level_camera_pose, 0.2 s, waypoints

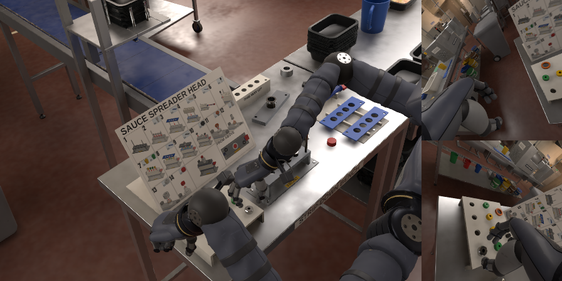R 20 974 851, 0 100 0, -100 0 -6, 35, tips 15 22 125, 23 72 126, 6 72 125, -10 40 66, -21 39 60. L -145 822 599, 0 100 0, 88 0 -48, 36, tips 15 -21 124, 24 -72 126, 7 -72 125, -10 -40 66, -21 -39 60. Base. Camera 1070, -6 66 75, 100 9 0
R505744463500600500400500494035t500500500i500500500m500500500r500500500l500500500 L464705400500600500588500452036t500500500i500500500m500500500r500500500l500500500 B500500500

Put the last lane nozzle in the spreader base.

R505745463500600500400500494036r500500499 Lt500501500l501500500
